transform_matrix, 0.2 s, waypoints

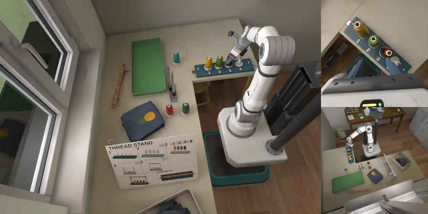R 52 -377 939, 21 -20 -96, -69 -73 0, 66. Base. Camera 439 497 1907, 6 -52 -85, -99 7 -11
matrix: 0.694 -0.689 0.209 0.052 -0.659 -0.725 -0.198 -0.377 0.288 0.000 -0.958 0.939; gripper: 0.066
base: 0.000 0.000 0.000

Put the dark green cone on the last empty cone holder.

matrix: 0.730 -0.649 0.214 0.092 -0.627 -0.760 -0.168 -0.338 0.272 -0.012 -0.962 0.944
